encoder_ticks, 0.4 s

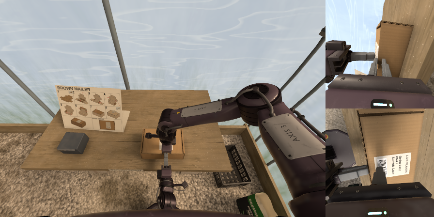R joints 82 9 -122 85 -55 -13 78, 450 -19 918, 14 0 -99, 99 -2 14, 0. L joints -5 -3 -67 57 69 11 -61, 405 -17 893, 99 0 -12, -12 -1 -99, 12. Torso joints 909. Base. Head 0 49. Camera 130 0 1617, 65 0 -76, 0 -100 0
2980,2146,665,3011,1423,1899,2932,0,1988,2017,1290,2691,2838,2178,1352,12,909,0,0,2048,2048,2609

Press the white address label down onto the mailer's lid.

3100,2290,673,3182,1384,1929,2936,43,1912,2234,1259,3042,2822,2015,1237,47,905,0,0,2048,2048,2609
